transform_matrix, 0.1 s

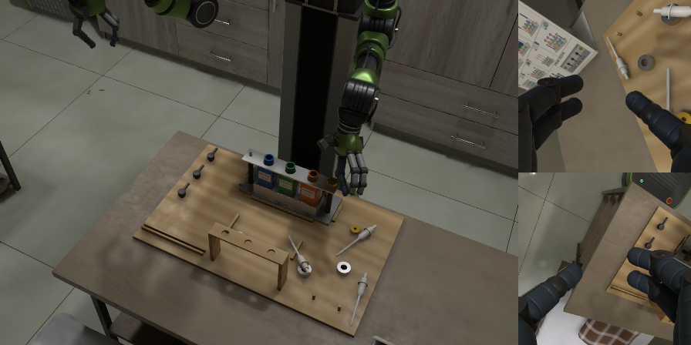R 479 -410 423, -8 12 -99, -56 82 14, 40, tips 0 -29 145, 12 28 147, -12 28 146. L 487 333 230, 66 41 -63, -38 -55 -75, 38, tips 0 28 146, 12 -27 147, -12 -27 147. Base. Camera 1435 557 1298, -61 -31 -73, -46 89 1
right matrix: -0.825 -0.560 -0.080 0.479 -0.566 0.816 0.117 -0.410 0.000 0.141 -0.990 0.423; gripper: 0.040; thumb: 0.000 -0.029 0.145; index: 0.012 0.028 0.147; middle: -0.012 0.028 0.146
left matrix: 0.654 -0.375 0.657 0.487 -0.728 -0.548 0.412 0.333 0.206 -0.748 -0.631 0.230; gripper: 0.038; thumb: 0.000 0.028 0.146; index: 0.012 -0.027 0.147; middle: -0.012 -0.027 0.147
base: 0.000 0.000 0.000

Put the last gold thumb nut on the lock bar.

right matrix: -0.825 -0.560 -0.080 0.478 -0.566 0.816 0.116 -0.410 0.000 0.141 -0.990 0.423; thumb: 0.000 -0.028 0.145; middle: -0.012 0.027 0.146
left matrix: 0.844 -0.128 0.521 0.479 -0.430 -0.742 0.514 0.337 0.321 -0.658 -0.681 0.198; index: 0.012 -0.028 0.147
